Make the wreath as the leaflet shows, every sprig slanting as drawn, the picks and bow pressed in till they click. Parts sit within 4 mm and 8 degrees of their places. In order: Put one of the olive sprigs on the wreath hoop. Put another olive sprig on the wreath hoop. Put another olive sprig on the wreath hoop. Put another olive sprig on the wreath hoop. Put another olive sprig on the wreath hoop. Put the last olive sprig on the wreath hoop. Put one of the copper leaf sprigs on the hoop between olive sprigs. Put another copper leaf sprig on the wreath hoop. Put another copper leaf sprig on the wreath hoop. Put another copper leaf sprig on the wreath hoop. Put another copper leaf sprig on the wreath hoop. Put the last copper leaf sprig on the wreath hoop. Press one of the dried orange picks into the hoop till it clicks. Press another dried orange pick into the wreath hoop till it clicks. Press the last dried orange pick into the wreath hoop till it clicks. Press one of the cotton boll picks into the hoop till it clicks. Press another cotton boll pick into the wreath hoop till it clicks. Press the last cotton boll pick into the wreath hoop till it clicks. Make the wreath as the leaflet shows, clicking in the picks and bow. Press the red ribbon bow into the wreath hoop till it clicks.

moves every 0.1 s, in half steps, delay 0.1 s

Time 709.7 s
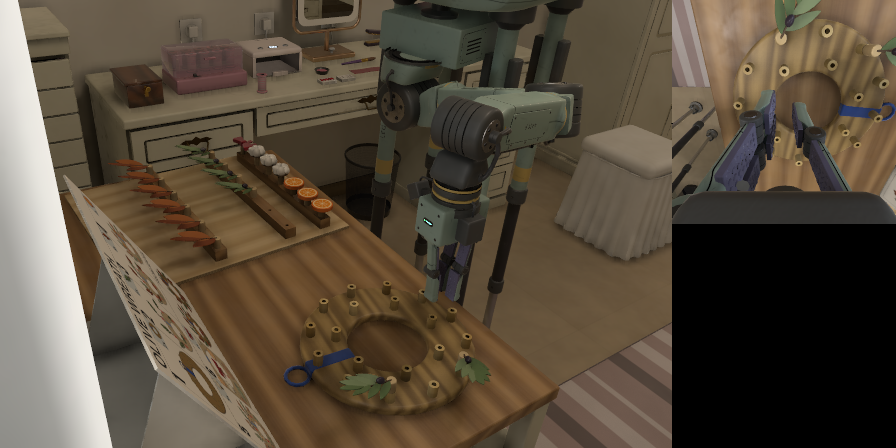C531 R541634434500600499414499449017e600591501

R425502602502524499500
R422502605503526501500
R422502605503526501500
R422502605503526501500
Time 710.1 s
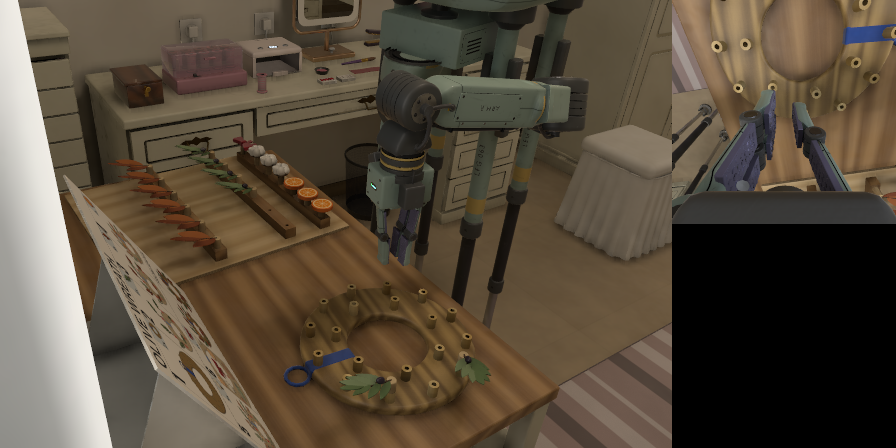C531 R526634455500600499406500465017e601589502

R424502605503524501500
R425500602503524501500e476484488
R422500605503526501500
R423500603503524501500
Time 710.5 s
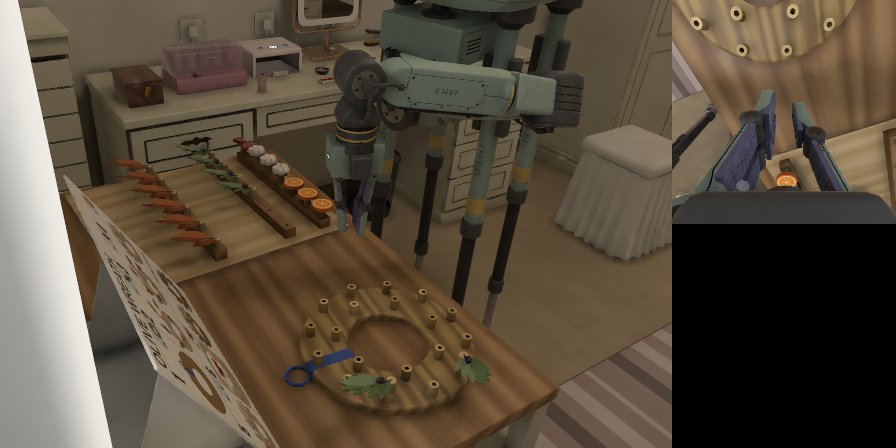C531 R510634477500600499401500483017e596586500

R423502603503524501500
R424502605503524501500
R423502603501524502500
R422502605503526501500
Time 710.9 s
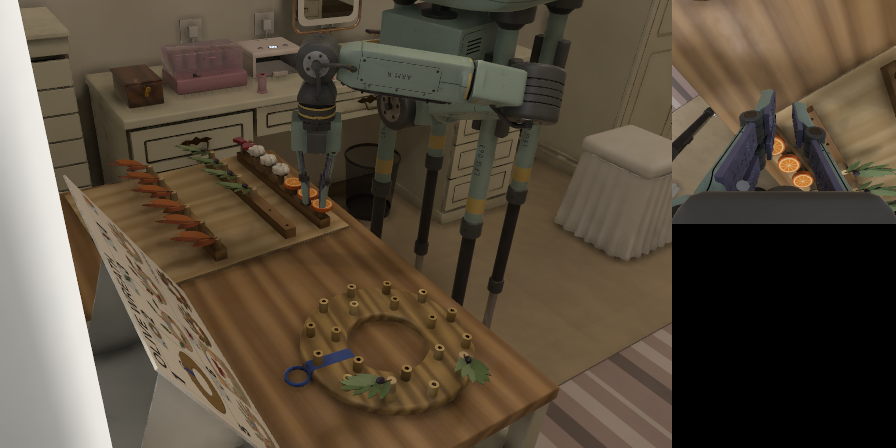C531 R494634499500600499400500500017e583583494

R422500605503526501500e404502461
R425500602501524502500e395506465
R423502603501524502500
R425506602503524501500e377508479
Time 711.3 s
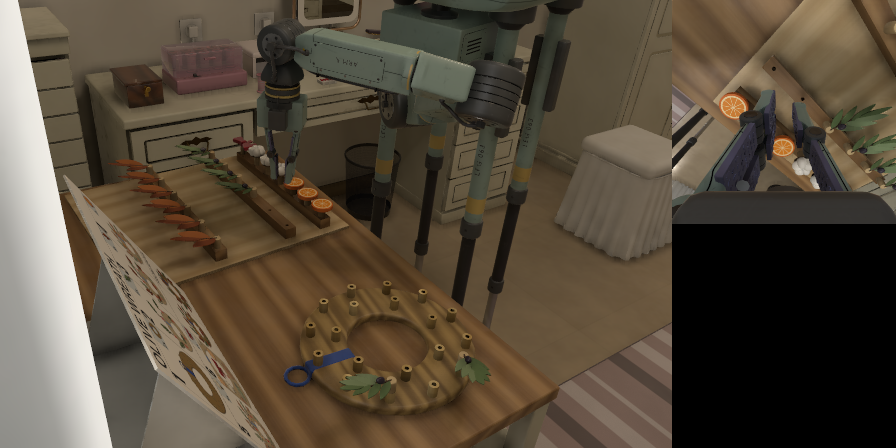C531 R478634521500600499402500518017e561581488

R428514599502524499500e371520481
R444528575501520502500
R462538550501516502500
R485526521
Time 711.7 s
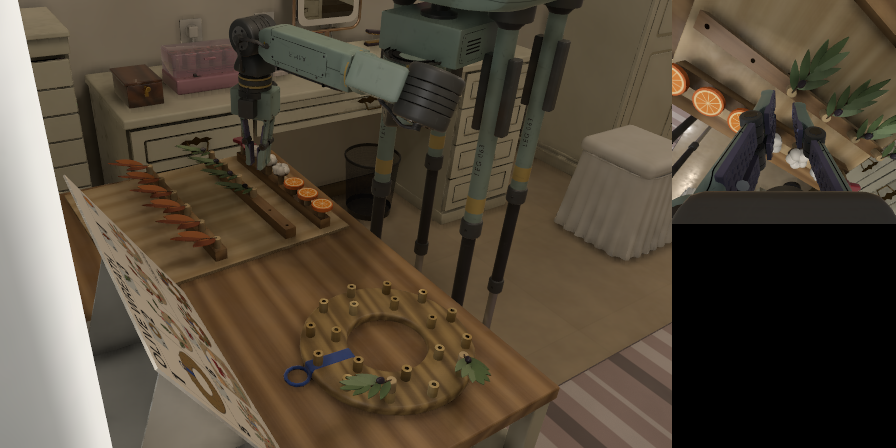C531 R466639537501600499405501533017e540584486

R494510507
hold
R500500500
R500506500500500500507
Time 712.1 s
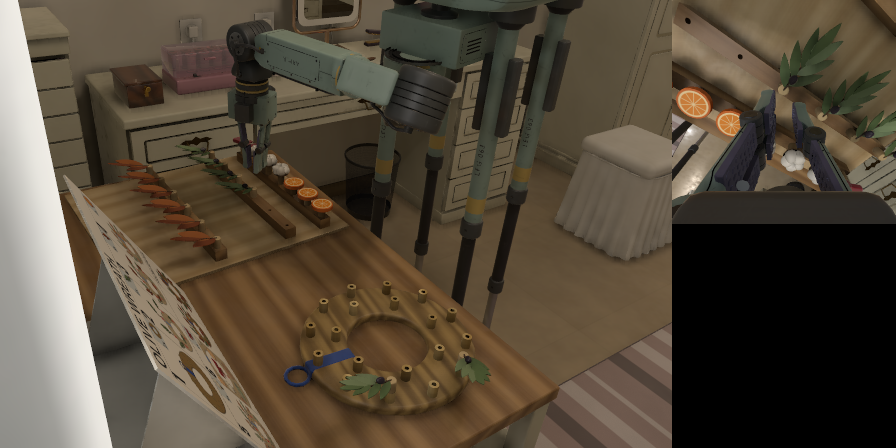C531 R465640538500600500406500533017e539585486

R502534499
R503562501
R501566502
R500552500
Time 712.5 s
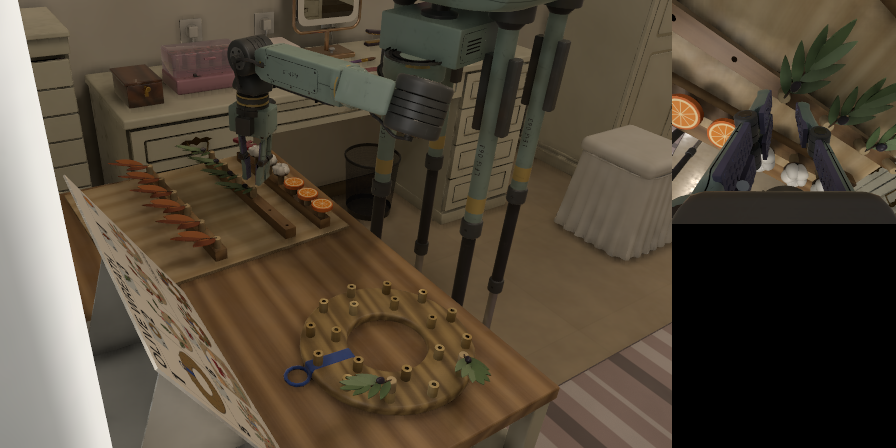C531 R465650538500600500406500533024e538589484

R500532500
R500518500
R500508500
hold
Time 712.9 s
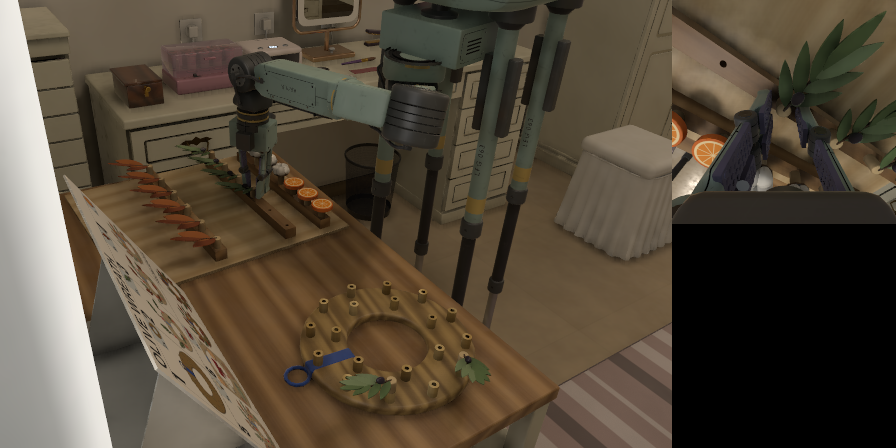C531 R465655538500600500406500534024e537591484

hold
R500500500500500500476
hold
hold
hold
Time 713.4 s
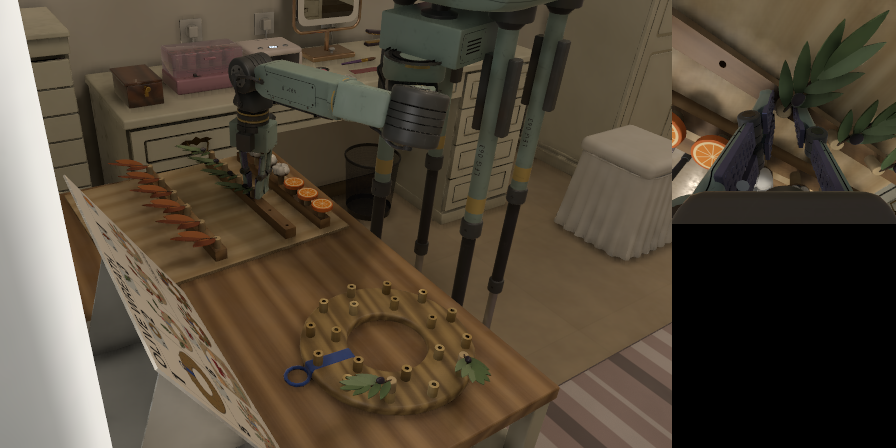C531 R466655538500600500406500533015e537591484

hold
hold
R500496500
R500478500
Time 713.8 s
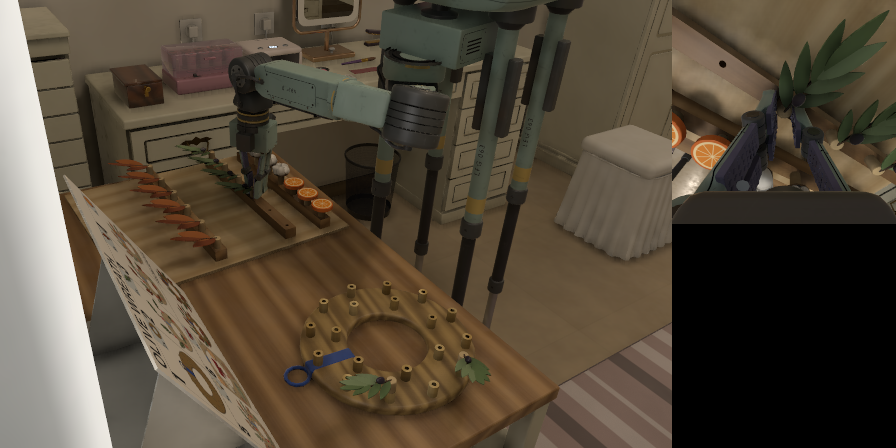C531 R466655538500600500406500533014e537591484

R500456500
R500432500
R505418496500498500500
R522418476500490500500
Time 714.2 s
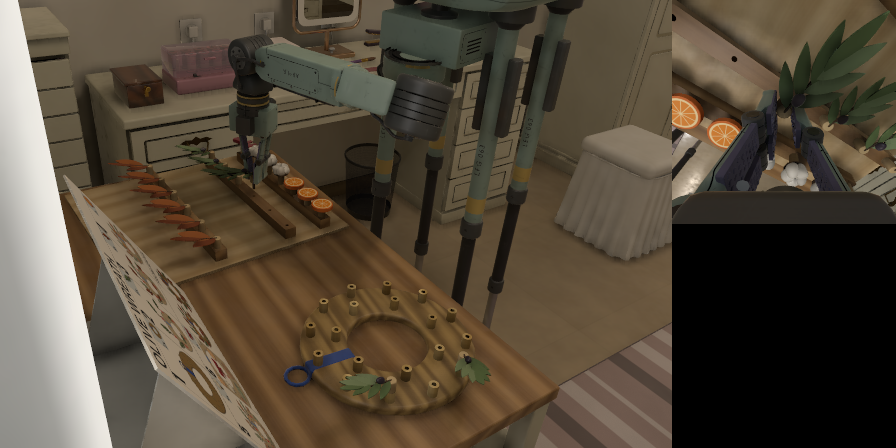C531 R466642538500600500406500533014e539586485

R547432451500476500500
R571456426502458499500
R590480409501444497500
R596496402499438498500
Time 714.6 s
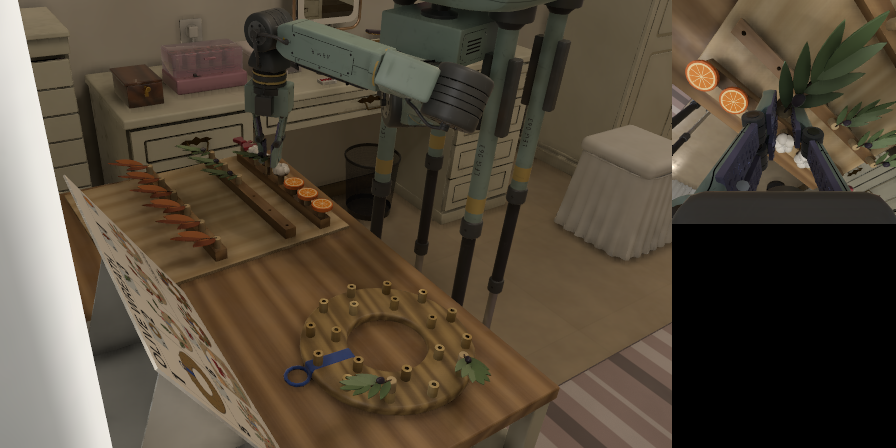C531 R479632524499600501400499507014e561584487

R597500400499436498500
R597502400499436498500e628510543
R596502402499438498500e614508551
R597502400499436498500e604508555
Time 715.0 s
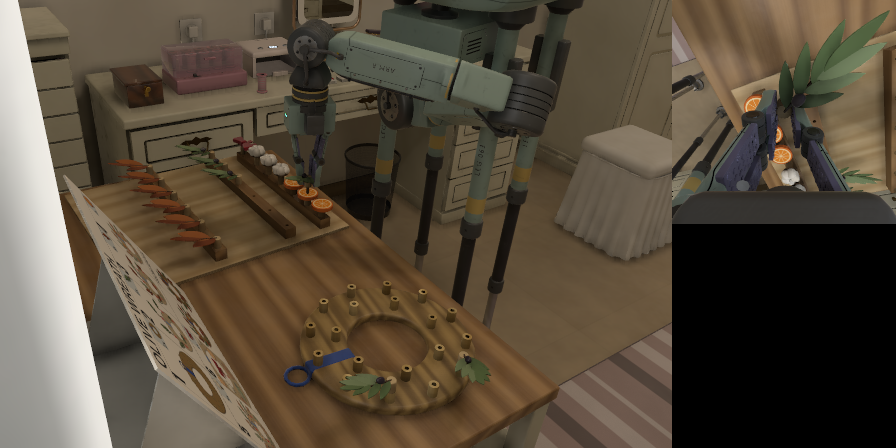C531 R499632503500600500407500462014e588587495

R597500400499436498500
R595500401499436498500
R594502403497438499500
R595502401497436499500
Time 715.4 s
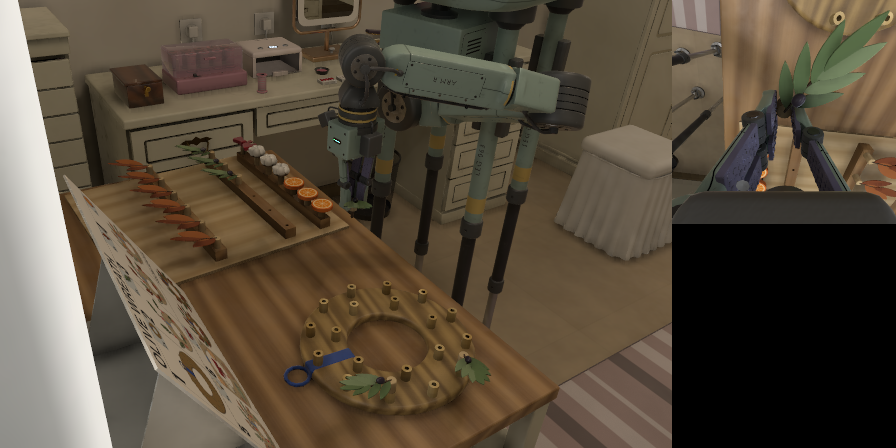C531 R519632482500600501434500425014e605589506

R595500401497436499500
R596500402499438498500
R595502401499438498500
R594508403497438499500
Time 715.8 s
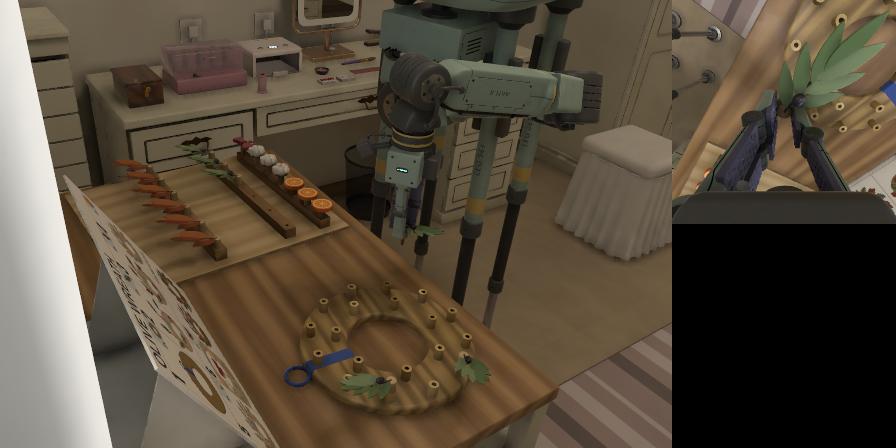C531 R539632461499600501475501403014e611590512

R590516407497440499500
R568530429497450499500
R544542454499460498500
R521532476497478499500
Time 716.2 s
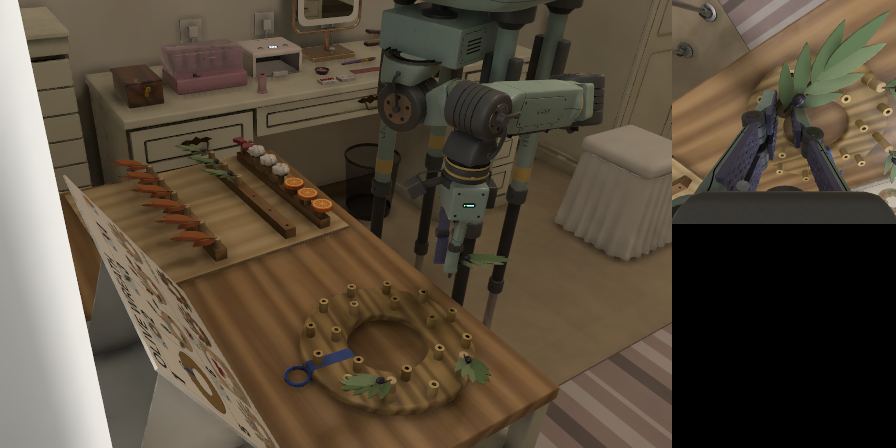C531 R554637446500600501512501401014e613592513

R505514491497492499500
hold
hold
hold
